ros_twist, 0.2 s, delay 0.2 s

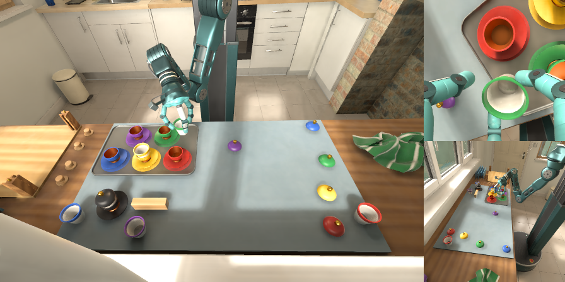R 439 -132 143, 22 11 -97, -87 -43 -25, 59, tips 0 -37 153, 33 19 153, -33 19 152. Base. Camera 947 -1 628, -66 -3 -75, -1 100 -4

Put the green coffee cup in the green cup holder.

twist: {linear: {x: -0.073, y: -0.147, z: -0.025}, angular: {x: -0.02, y: 0.03, z: -0.43}}
gripper: {position: 0.044}
thumb: {thumb_x: 0.000, thumb_y: 0.000, thumb_z: 0.000}
index: {index_x: -0.005, index_y: 0.000, index_z: 0.000}
middle: {middle_x: 0.000, middle_y: 0.000, middle_z: 0.000}
cmd_vel: {linear: {x: 0.000, y: 0.000}, angular: {z: 0.00}}
